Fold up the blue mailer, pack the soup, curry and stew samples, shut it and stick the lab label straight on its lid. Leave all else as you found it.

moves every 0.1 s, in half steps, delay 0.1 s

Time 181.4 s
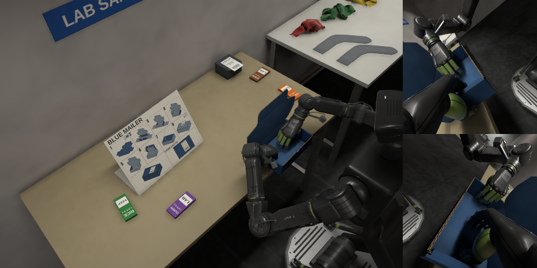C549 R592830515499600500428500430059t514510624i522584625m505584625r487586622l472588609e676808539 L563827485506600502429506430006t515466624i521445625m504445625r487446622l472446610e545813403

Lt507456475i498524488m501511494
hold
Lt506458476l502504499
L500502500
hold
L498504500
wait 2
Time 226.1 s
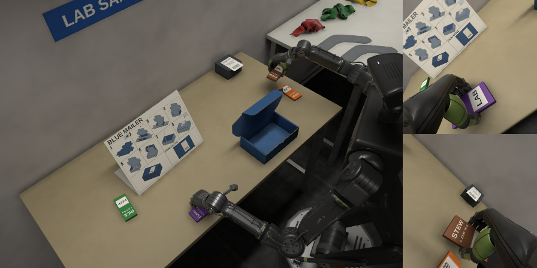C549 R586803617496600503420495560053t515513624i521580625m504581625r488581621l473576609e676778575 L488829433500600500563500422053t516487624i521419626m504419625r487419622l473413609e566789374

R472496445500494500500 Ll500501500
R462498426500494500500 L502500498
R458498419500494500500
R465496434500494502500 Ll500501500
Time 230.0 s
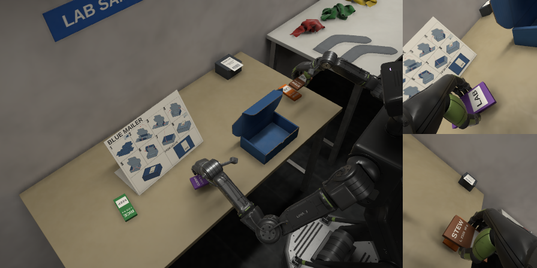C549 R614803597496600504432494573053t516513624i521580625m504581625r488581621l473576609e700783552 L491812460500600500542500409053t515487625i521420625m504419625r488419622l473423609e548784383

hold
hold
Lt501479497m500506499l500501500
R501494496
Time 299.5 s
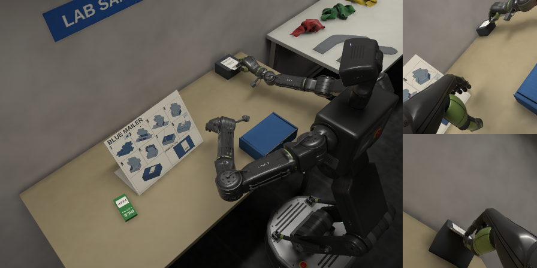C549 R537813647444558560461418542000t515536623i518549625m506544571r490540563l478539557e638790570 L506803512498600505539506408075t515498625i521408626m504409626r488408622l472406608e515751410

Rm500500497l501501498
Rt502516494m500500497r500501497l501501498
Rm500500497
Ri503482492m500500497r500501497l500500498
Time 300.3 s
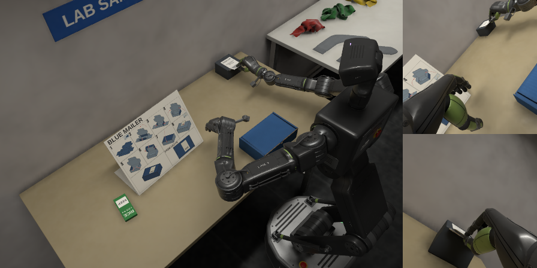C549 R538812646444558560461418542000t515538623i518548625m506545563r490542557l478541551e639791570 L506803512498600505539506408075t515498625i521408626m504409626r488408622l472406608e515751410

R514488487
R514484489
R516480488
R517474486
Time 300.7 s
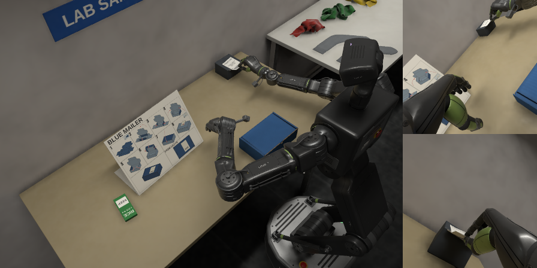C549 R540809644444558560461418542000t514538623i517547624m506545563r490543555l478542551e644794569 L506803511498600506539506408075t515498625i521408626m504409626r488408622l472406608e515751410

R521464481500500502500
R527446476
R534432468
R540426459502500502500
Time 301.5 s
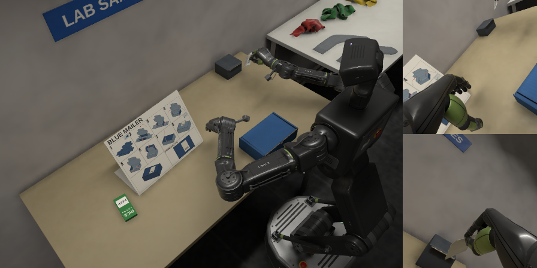C549 R554785627445558560460419543000t511539622i518545624m506545563r490543555l478542551e664791577 L506803511498600506539506408075t515498625i521408626m504409626r488408622l472406608e515751410

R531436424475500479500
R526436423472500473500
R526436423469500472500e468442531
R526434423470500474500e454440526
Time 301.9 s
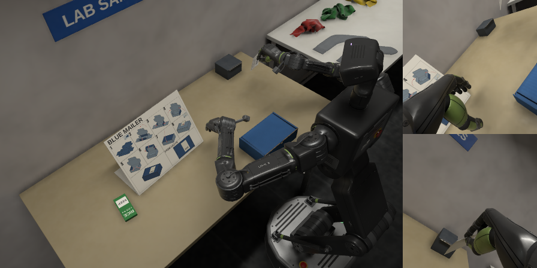C549 R562771608458579545446439558000t511539622i518546624m506545563r490543555l478542551e665778585 L506803512498600505539506408075t515498625i521408626m504409626r488408622l472406608e515751410

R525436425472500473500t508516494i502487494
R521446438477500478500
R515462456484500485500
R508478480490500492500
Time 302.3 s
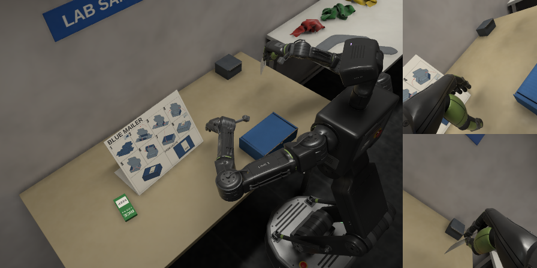C549 R566761594472591530438459566000t511539622i519546624m506545563r490543555l478542551e655769588 L506803511498600505539506408075t515498625i521408626m504409626r488408622l472406608e515751410

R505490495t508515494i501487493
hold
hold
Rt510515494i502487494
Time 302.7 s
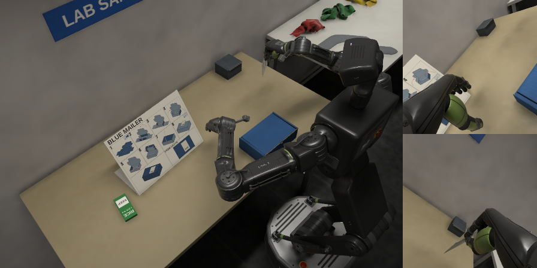C549 R567760593473592529437461567000t511539622i518546624m506545563r490543555l478542551e654768588 L506803512498600505539506408075t515498625i521408626m504409626r488408622l472406608e515751410

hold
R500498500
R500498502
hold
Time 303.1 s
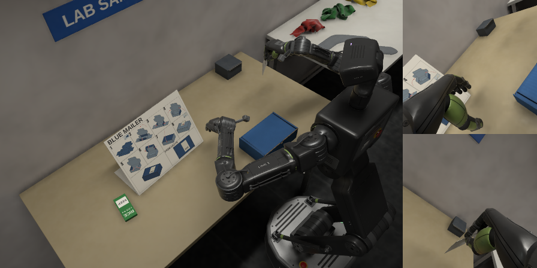C549 R566760593473592529437461567000t511539622i517546624m506545563r490543555l478542551e654768588 L506803511498600505539506408075t515498625i521408626m504409626r488408622l472406608e515751410

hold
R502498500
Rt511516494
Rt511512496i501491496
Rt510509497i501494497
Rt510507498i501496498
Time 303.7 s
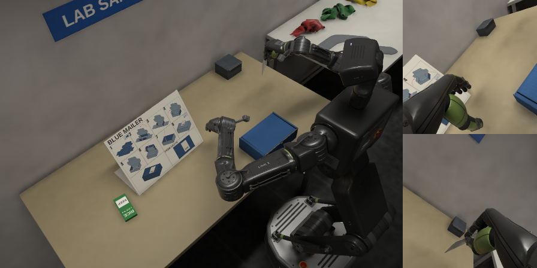C549 R566760593473592529437461567000t511539622i517547624m506545563r490543555l478542551e654768588 L506803511498600505539506408075t515498625i521408626m504409626r488408622l472406608e515751410

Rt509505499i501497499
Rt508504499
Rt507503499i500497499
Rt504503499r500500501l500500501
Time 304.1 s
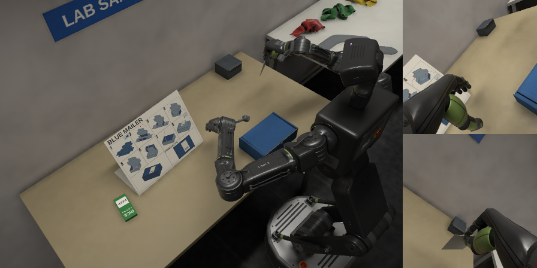C549 R566760593473592529437461567000t516538623i518549625m506545563r490543555l478542551e654768588 L506803511498600505539506408075t515498625i521408626m504409626r488408622l472406608e515751410

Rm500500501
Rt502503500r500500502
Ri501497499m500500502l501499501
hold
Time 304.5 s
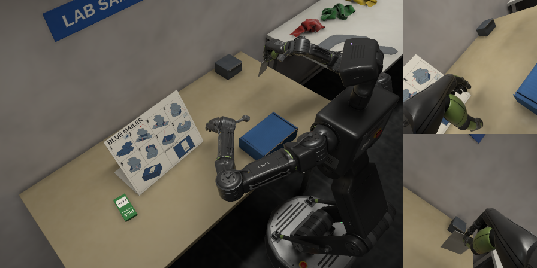C549 R566760593473592529437461567000t516537624i517549625m506545564r490543557l478541552e654768588 L506803512498600505539506408075t515498625i521408626m504409626r488408622l472406608e515751410

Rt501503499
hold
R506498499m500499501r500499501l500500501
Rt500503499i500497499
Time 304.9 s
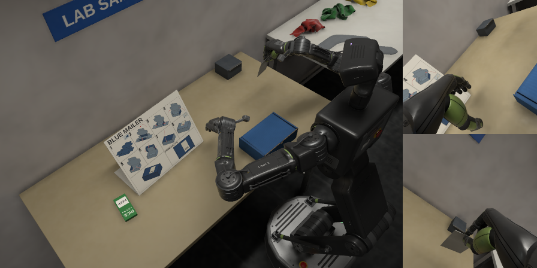C549 R566760593473592529437461567000t517537624i518549625m506545565r490543558l478541552e654768588 L506803512498600505539506408075t515498625i521408626m504409626r488408622l472406608e515751410

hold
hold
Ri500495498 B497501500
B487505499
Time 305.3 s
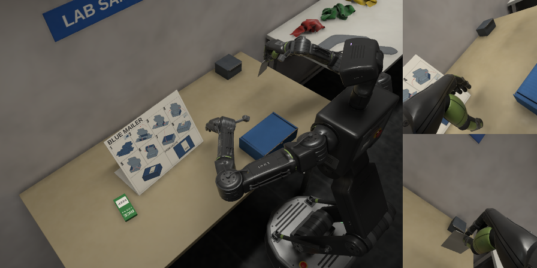C549 R567761593473592528437461567000t516537624i517549625m506544566r490542559l478541553e654768587 L506803511498600505539506408075t515498625i521408626m504409626r488408622l472406608e515751409

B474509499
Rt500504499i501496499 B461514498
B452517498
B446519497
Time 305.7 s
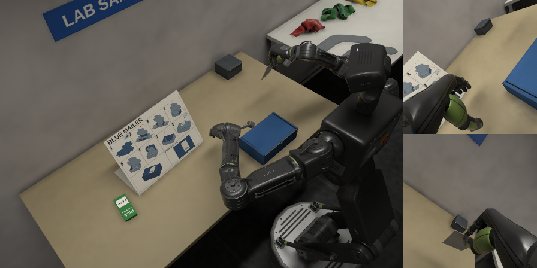C549 R574760578473592529438461568000t516537624i517549625m506544566r490542559l478541553e662768572 L513803497498600505538506408075t515498625i521408626m504409626r488408622l472406608e522751394

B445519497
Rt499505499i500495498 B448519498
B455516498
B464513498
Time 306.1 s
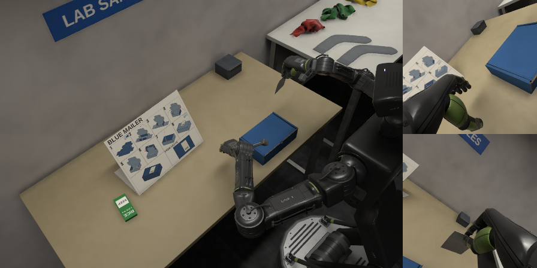C549 R585760555473592529438460568000t515537624i517549625m506544566r490542559l478541553e672768549 L523803474498600506538506408075t515498625i521408626m504409626r488408622l472406608e530751373

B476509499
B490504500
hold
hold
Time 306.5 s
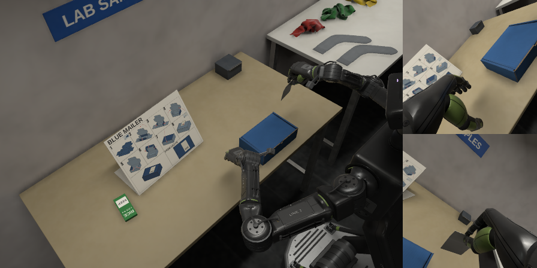C549 R588760549473592529438460568000t515538624i517549625m506544566r490542559l478541553e675768543 L526803468498600506538506408075t515498625i521408626m504409626r488408622l472406608e533751367

hold
hold
hold
hold
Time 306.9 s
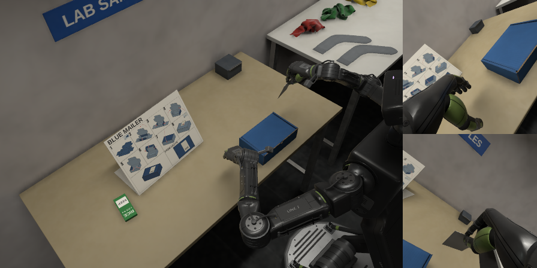C549 R587760550473592529438461568000t515538624i517549625m506544566r490542559l478541553e674768543 L525803469498600506538506408075t515498625i521408626m504409626r488408622l472406608e533751367

hold
hold
hold
R497510486505500505500
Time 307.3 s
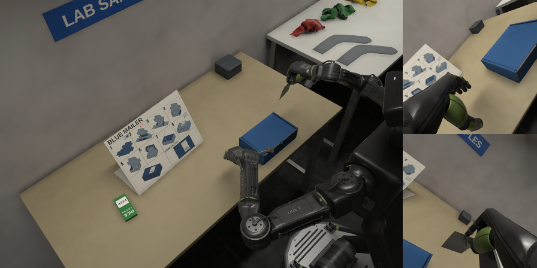C549 R587760550474592529438461568000t515538624i517549625m506544566r490542559l478541553e674768543 L525803469498600505538506407075t515498625i521408626m504409626r488408622l472406608e533751367

R489526470513500512500t500507497i502491496
R480544453521500520500t500508497i502490496m500501498r500501498l501501499
R471556441528500525500
R468562435530500526500m500501498l500501498
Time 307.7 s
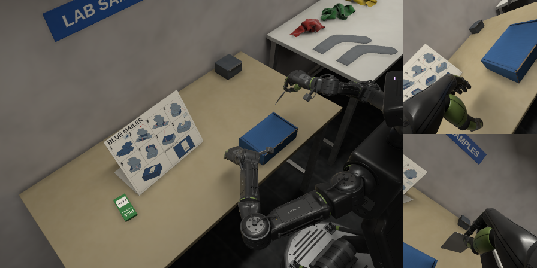C549 R583768543464584540443446563000t515538623i518549625m506545565r490542558l478541553e674774541 L525803469498600506538506407075t515498625i521408626m504409626r488408622l472406608e533751367

R468564435531500528500
R468566437529500529500m500500499r499501499e488562455
R468562439528500527500e486554456
R475548450523500522500e486542462
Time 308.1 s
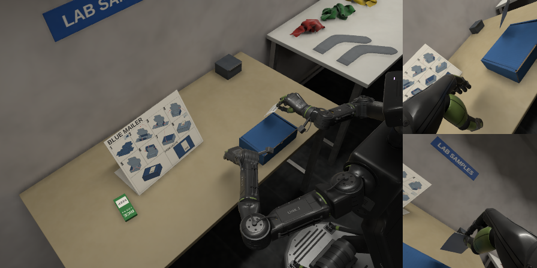C549 R573783527447562558458421546000t515538623i518548625m506545563r490543556l478542551e672792529 L525803469498600505538506408075t515498625i521408626m504409626r488408622l472406608e533751367

R484532465518500517500e490528472
R494514483
hold
hold
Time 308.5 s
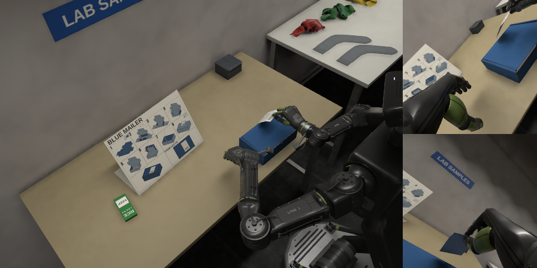C549 R571787523443553563464415539000t515538623i518548625m506545563r489543556l478542551e670796525 L525803469498600506538506407075t515498625i521408626m504409626r488408622l472406608e533751367

Rt499509497
R502498502
Lt505497501i500497499m500499500
Lt532479499i501486497m499490500r499496500l500499500
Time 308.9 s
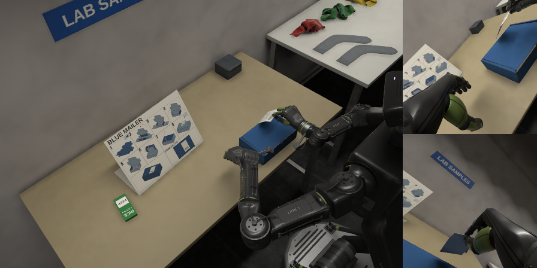C549 R571787523443553563464415539000t514538623i518548625m506545563r489543556l478542551e670796525 L525803469498600506538506407075t516498625i521407625m504408626r488408622l472406608e533751367

Lt553454487i503467487m499469497r498483497l497495498
Lt549432468i505461479m500456489r497463488l494487493
Lt516424455i504468479m501454478r496459481l490476483
Lt487441461i503482485m501474484r497469480l491476480
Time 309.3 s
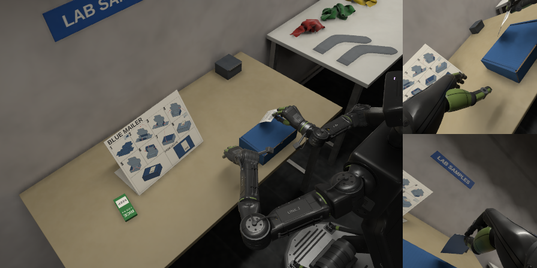C549 R571787523443553563464415540000t514538623i518548625m506545563r489543556l478542551e670796525 L525803469498600505538506408050t577428595i525366606m504362615r485371611l467394602e533751367

Lt479468480i501491491m500489491l494485486
Lt491491494m500495495r499494494
Rt500508497 Lt494497499m500495496r499497497l498497496
R504500499497502505500 L502498502502504500500m500496496
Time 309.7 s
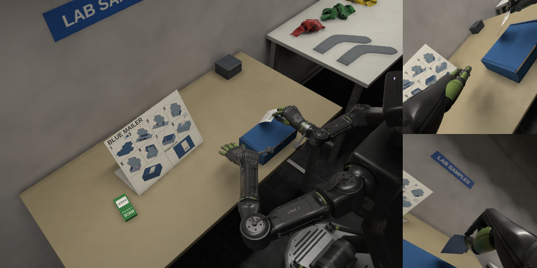C549 R571787523443553563464415539000t514538623i518548625m506545563r489543556l478542551e670796525 L525803469498600506538506408030t559398575i526357597m504348603r482356598l461382591e533751367

R507502496492504510500 L502500508504514501500
R509506494485508517500t501509498 L499504515506524501500l499496495
R510510492477512525500 L498510519508536500500m500501500
R511510494475514526500e493526469 L497510523510542500500m500501500
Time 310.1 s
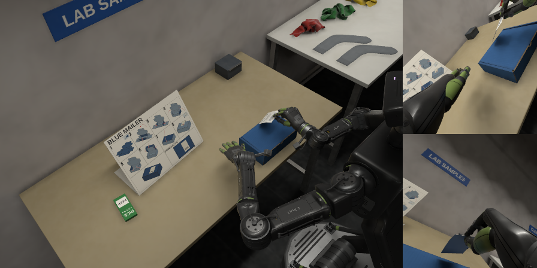C549 R571789522441553561475416548000t513538623i518548625m506545563r489543556l478542551e670798523 L525804472499600509524509403029t555396575i526357597m504349606r482355597l461380589e533752367

R509508494482512520500e493518477 L497510525512544499500m500497496
R507504496488506513500 L497510525513544501500m500495494
R506500499495502505500 L495508526513544501500
L496510529512544499500
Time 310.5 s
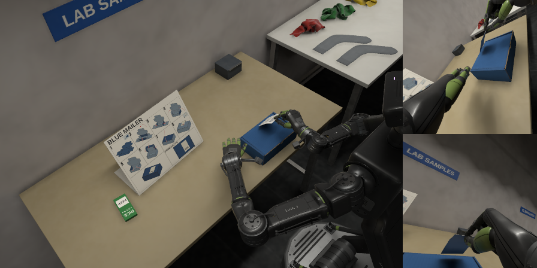C549 R573791521438552558489421560000t513539624i518549625m506545563r489543556l478542551e669803517 L523807477503598517491518402028t555396575i526357597m504350607r482355597l461380589e532754371

L495512536510542500500
L497516552510542500500m500501500
L498520574510540498500m500497496
L498522586508538498500
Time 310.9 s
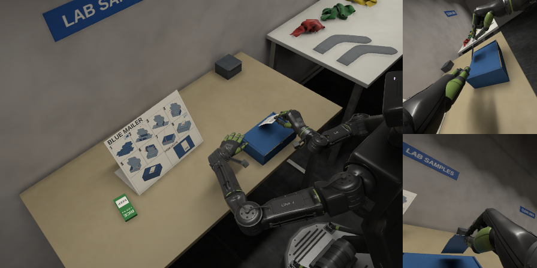C549 R573790521438552559489421560000t513539624i518549625m506545563r489543556l478542551e669803517 L522811490513596523458527413027t555396575i526357597m504352608r482355597l460380589e530764390

Rt502508497i501491497 L498522586506534499500
L498518578504530499500
R504498499 L499514562504524499500
L499510541502516502500
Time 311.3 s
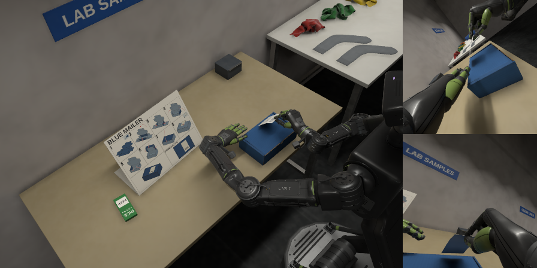C549 R573791521438552559489421560000t513538623i517549625m506545563r489543556l478542551e669803517 L522816508521595523439531427028t555396575i526357597m504350606r482355597l460380588e535768419

L500504518500506502500
hold
hold
L502498498500500500500
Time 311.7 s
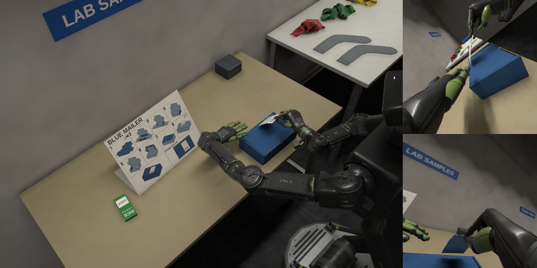C549 R573791521438552559489420560000t513538623i517548625m506545563r489543556l478542551e669803517 L522817510521595523437531429028t555396575i526357597m504350606r482355597l460379588e537767424

hold
hold
L504496499
hold
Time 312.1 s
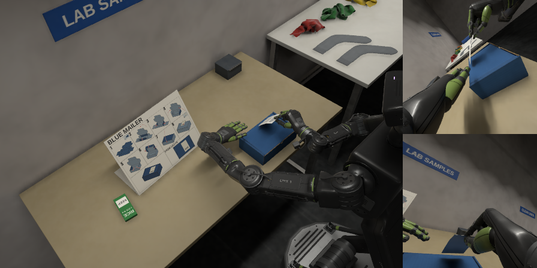C549 R573791521438552558489421560000t513538623i517548625m506545563r489543556l478542551e669803517 L522817510521595523437531429028t555396575i526357597m504350606r482355597l460379588e537767424

R502502500498502502500
R502506500497502505500 Lm500501500
R502512498497502505500 Lm500497496
R502516498
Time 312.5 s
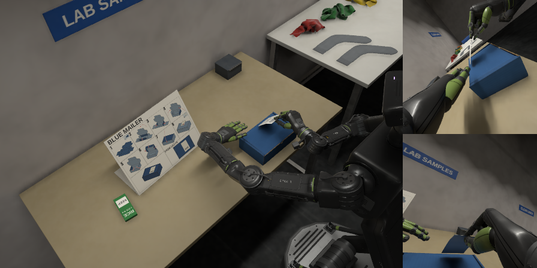C549 R573792521438552558492421561000t513538623i517548625m506545563r489543556l478542551e669803516 L522817510521595523437531429027t555396575i526357597m504352608r482355597l460379588e537767424

R503516495498502502500
R509516494
R512516489
R514516489t503509497
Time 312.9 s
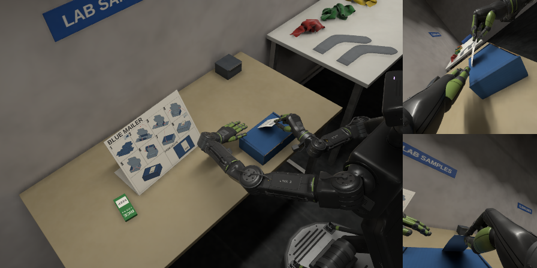C549 R574796519438552559493422562000t513538623i517548625m506545563r489543556l478542551e671806514 L522817510521595523437531429028t555396575i526357597m504350607r482355597l460379588e537767424

R514518489
R512520489e508502498
R510522490
R509522492
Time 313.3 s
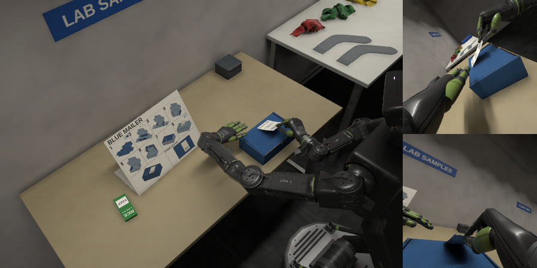C549 R576801517438551559493422562000t514538623i517549625m506545563r489543556l478542551e673807513 L522817510521595523437531429028t555396575i526357597m504350606r482355597l460379588e537767424

R507524496
R505522497
R503518497
R504512499
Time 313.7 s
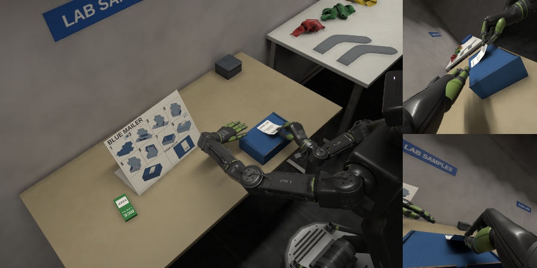C549 R576806516438552559493422562000t514538623i517549625m506545563r489543556l478542551e674808511 L522817510521595523437531429028t555396575i526357597m504350606r482355597l460379588e537767424

R504506499 Ll500501500
hold
hold
L535498509502504500500l499496495
